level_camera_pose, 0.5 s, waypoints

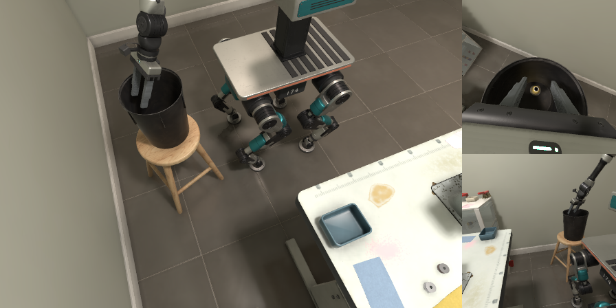R -365 730 658, -39 87 -29, -60 0 80, 64. Camera 1435, -3 87 49, 100 3 0
R409682415461587471440500580064

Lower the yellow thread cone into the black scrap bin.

R415657419461587471440500580064
